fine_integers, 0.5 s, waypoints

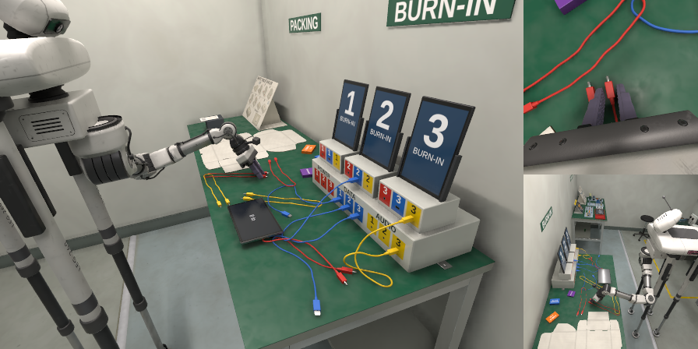R 709 251 15, 44 -25 -86, -50 -87 0, 21. Base. Camera 457 -784 546, 22 87 -45, 95 -29 -10
70929,25090,1540,28093,-7518,7608,2068,0,0,0

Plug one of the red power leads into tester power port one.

70943,25085,1343,28084,-7488,7484,0,-5,3,2
